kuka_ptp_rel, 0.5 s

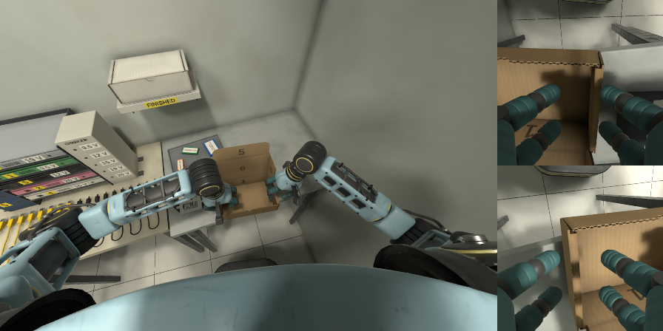R joints 10 38 -33 119 47 -91 -46, 371 -141 891, 3 25 -97, -2 97 25, 34, tips 19 -25 131, 19 26 131, -19 25 131, -19 -25 131. L joints 40 32 -72 119 43 -95 -9, 350 53 907, 11 -5 -99, -8 100 -6, 33, tips 18 25 131, 19 -25 131, -19 -25 131, -19 25 131. Torso joints 793. Base. Head -7 57. Camera 122 -9 1479, 53 -6 -84, -12 -99 0

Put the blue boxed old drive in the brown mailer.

R: PTP_REL {A1 -0.61, A2 -0.90, A3 -2.10, A4 -4.80, A5 -1.99, A6 4.21, A7 -2.64}
R: GRIP(34.3)
L: PTP_REL {A1 1.19, A2 13.04, A3 10.32, A4 -6.56, A5 17.01, A6 5.43, A7 -12.51}
L: GRIP(33.2)
